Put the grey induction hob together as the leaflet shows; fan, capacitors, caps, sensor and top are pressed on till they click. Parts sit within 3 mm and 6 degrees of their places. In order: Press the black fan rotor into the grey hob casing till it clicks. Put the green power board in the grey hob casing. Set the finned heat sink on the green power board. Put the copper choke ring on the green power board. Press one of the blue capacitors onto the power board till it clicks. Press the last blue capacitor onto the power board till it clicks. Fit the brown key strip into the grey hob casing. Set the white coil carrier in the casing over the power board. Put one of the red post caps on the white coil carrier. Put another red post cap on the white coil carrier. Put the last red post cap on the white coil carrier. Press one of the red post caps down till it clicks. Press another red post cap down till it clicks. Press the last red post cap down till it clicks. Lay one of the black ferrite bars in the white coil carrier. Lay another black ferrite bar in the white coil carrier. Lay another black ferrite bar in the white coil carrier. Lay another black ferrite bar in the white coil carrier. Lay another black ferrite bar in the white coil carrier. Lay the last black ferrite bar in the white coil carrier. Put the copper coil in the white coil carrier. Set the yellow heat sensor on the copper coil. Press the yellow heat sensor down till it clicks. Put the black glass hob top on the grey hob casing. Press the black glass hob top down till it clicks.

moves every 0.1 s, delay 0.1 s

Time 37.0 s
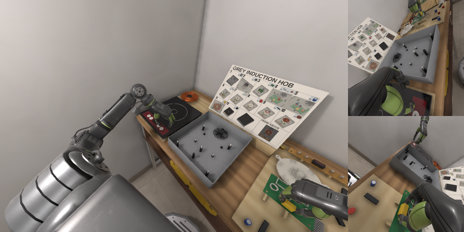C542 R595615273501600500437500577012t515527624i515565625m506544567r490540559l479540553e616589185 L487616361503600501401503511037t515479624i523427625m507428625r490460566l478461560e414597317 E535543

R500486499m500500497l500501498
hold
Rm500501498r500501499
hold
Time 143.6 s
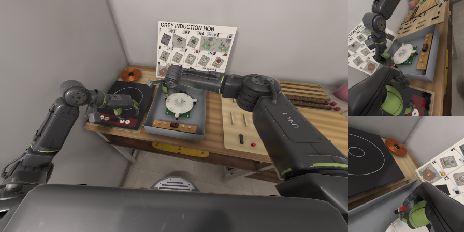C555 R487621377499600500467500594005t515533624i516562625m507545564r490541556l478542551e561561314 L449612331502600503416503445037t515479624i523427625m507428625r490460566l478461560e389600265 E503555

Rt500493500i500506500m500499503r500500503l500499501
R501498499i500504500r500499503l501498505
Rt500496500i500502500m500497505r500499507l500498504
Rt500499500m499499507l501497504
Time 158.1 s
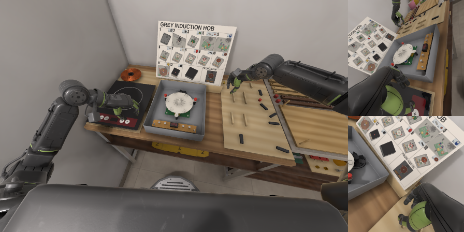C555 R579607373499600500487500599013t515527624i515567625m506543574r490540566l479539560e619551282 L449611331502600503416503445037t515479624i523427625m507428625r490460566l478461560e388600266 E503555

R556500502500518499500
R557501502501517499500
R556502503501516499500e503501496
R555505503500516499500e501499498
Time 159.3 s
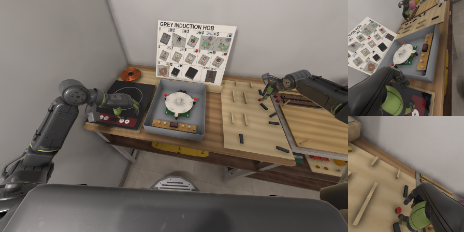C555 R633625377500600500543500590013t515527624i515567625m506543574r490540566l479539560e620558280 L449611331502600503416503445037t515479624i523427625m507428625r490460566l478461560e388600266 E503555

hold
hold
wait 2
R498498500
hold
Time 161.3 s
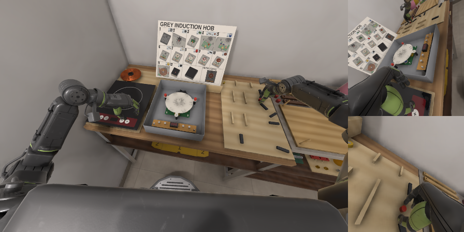C555 R633630377499600501543499590015t515526624i515568625m506543574r490540566l479539560e619560280 L449611331502600503416503445037t515479624i523427625m507428625r490460566l478461560e388600266 E503555

Rt500502500i500498500
Rt500505500i500495500
hold
Rt500505500i500495500
Rt500504500i501495500
Rt500504500i501495500
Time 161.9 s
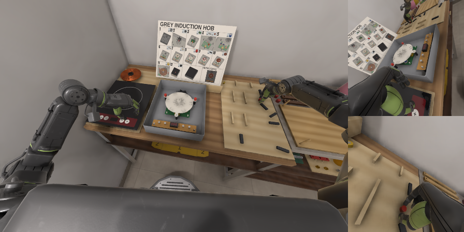C555 R633630377499600501543499590008t515530624i515564625m506543574r490540566l479539560e619560280 L449611331502600503416503445037t515479624i523427625m507428625r490460566l478461560e388600266 E503555

Rt500504500i501494500
Rt500502499i500497499
Rt501507497i501492497m500500499r500500499l500500499
Rt501512496i502488495m500500497r500500497l500500497
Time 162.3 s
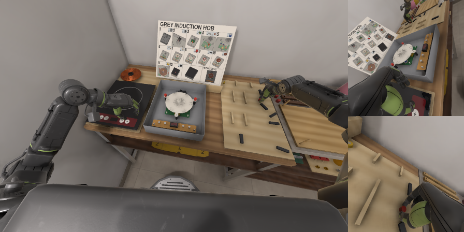C555 R633630377499600501543499590004t515532625i516560626m506543574r490540566l479539559e619560280 L449611331502600503416503445037t515479624i523427625m507428625r490460566l478461560e388600266 E503555

Rt501514495i502487495l501500497
R499490499m500500497r500500497
R499478499m500500497r500500497l501501497e503489498
R491467497500498500500m500500497e506484494
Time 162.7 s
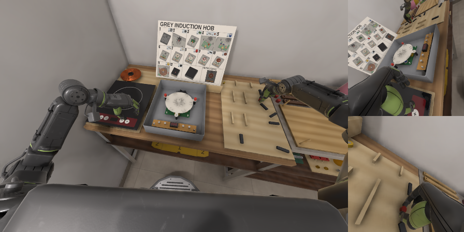C555 R633628377499600501543499590002t515534624i516559625m507543571r490540563l479539557e620558280 L449611331502600503416503445037t515479624i523427625m507428625r490460566l478461560e388600266 E503555

R480462494500496500500m500500497r500500497e508484489
R467465491500494500500m500500497r500500497l500500498e508485489
R457475489500493500500e506489491
R450484487500492500500m500500497r500501498l500500498e505493492
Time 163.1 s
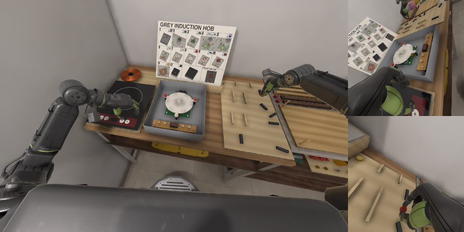C555 R623614374499600502537499593002t515534624i516559625m507544567r490540559l479540554e623552275 L449611331502600503416503445037t515479624i523427625m507428625r490460566l478461560e388600266 E503555

R448489487500492501500e502495497
R448495486499492501500t502513496m500500497r499501498l500501499
R448496486500491500500
R447499486500490500500
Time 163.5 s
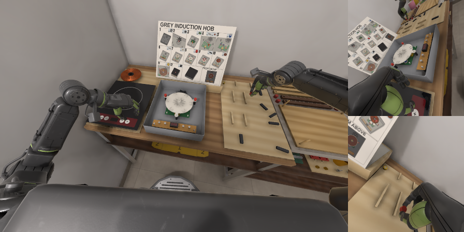C555 R604610369499600501528499596003t515534624i516559625m507544565r490541558l479540552e624551273 L449611331502600503416503445037t515479624i523427625m507428625r490460566l478461560e388600266 E503555

R447499486500490500500m500501499r500502499l500501499
R447499486499490501500e494498511
R447498486499490501500e493497512
R448498486500490500500e490498516
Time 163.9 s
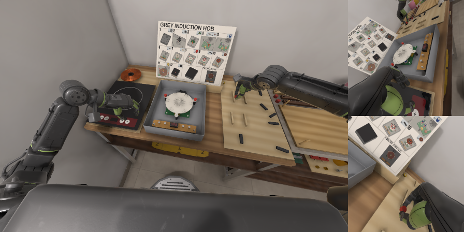C555 R578611363499600501511499599003t516534624i516559625m507545563r490542556l478542551e622551278 L449612331502600503416503445037t515479624i523427625m507428625r490460566l478461560e388600266 E503555

R448499486500490500500
R448499486500490500500
R448499486500490500500
R448499486500491501500
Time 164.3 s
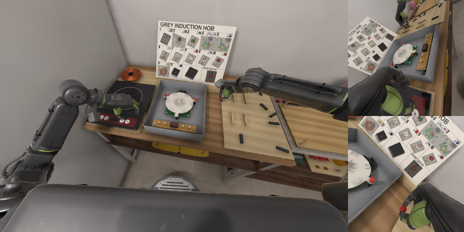C555 R556610357499600501496499600003t516534624i516559625m507545563r490543556l478542551e616551285 L449611331502600503416503445037t515479624i523427625m507428625r490460566l478461560e388600266 E503555

R448499486500491501500e478500524
R448499486500491500500e476497525
R448499486500491500500
R448500485500491500500
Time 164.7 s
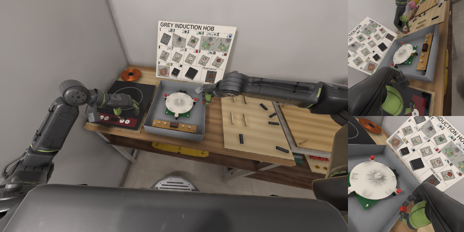C555 R536610352499600501484499599003t516534624i516559625m507545563r490543556l478542551e609551293 L449611331502600503416503445037t515479624i523427625m507428625r490460566l478461560e388600266 E503555

R449501485500492501500
R450503486500493501500
R452506487500493500500e464505521
R464511489500495500500e471507515
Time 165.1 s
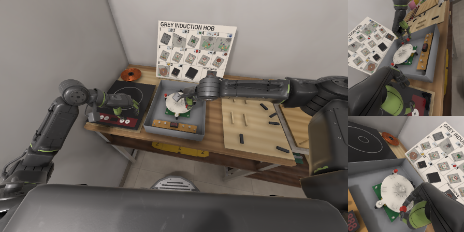C555 R514611346499600501473499596003t516534624i516559625m507545563r490543556l478542551e596553303 L449611331502600503416503445037t515479624i523427625m507428625r490460566l478461560e388600266 E503555

R479515493500497501500e482508508
R492513496e492508503
R499505498e497503501
R501500499501500500500e500502500
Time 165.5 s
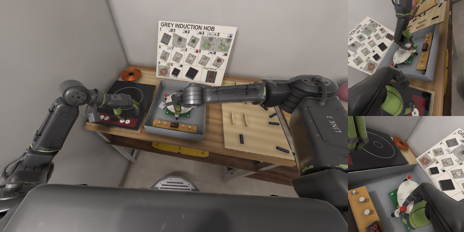C555 R503617343499600500468499595003t516534624i516559625m507545563r490543556l478542551e587556308 L449611331502600503417503445037t515479624i523427625m507428625r490460566l478461560e389600266 E503555

hold
hold
hold
hold
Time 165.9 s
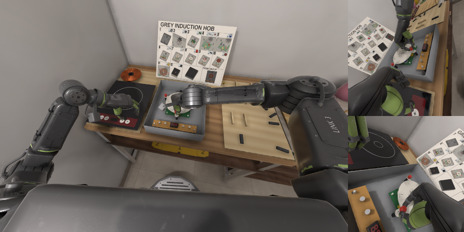C555 R503617343499600501467499595003t516534624i516559625m507545563r490543556l478542551e587557308 L449611331502600503416503445037t515479624i523427625m507428625r490460566l478461560e389600266 E503555

hold
R503499499
hold
hold
hold
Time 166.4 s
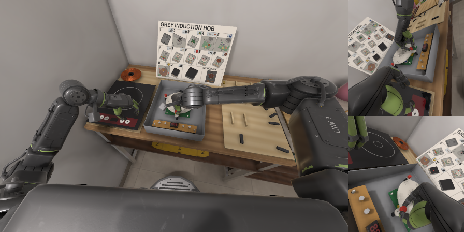C555 R503617343499600501468499595003t516534624i516559625m507545563r490543556l478542551e587557308 L449611331502600503416503445037t515479624i523427625m507428625r490460566l478461560e389600266 E503555

R501499498
R502500497
R503502496499500499500
R502504497
R501504499500500500500
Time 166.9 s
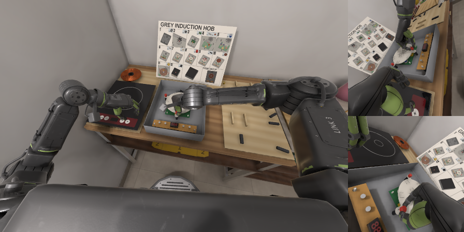C555 R504619342500600500468500595003t516534624i516559625m507545563r490543556l478542551e588557308 L449611331502600503416503445037t515479624i523427625m507428625r490460566l478461560e389600266 E503555

R501504499
R501504499
R501504499t500513496
R501503499
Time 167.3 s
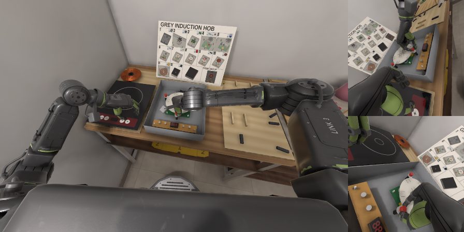C555 R504621343500600500468500595003t516534624i516559625m507545563r490543556l478542551e588559307 L449611331502600503416503445037t515479624i523427625m507428625r490460566l478461560e389600266 E503555

R501502499
R501502499
R501502499
R501501499
